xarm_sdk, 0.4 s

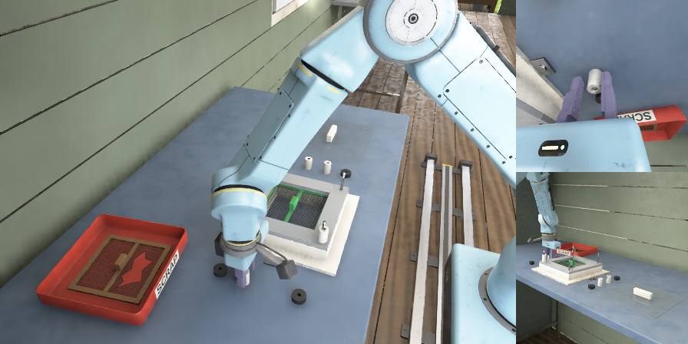R 538 136 22, -1 0 -100, 0 100 0, 28. Base. Camera 337 546 585, 31 -75 -58, -92 -38 0
arm.set_servo_cartesian([537.6, 136.5, 21.8, -180.0, -0.4, 180.0])
arm.set_gripper_position(327)
base.move(0.0, 0.0, 0.0)

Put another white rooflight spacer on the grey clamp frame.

arm.set_servo_cartesian([537.6, 136.8, 22.8, -180.0, -0.3, 180.0])
arm.set_gripper_position(0)
base.move(0.0, -0.1, 0.0)
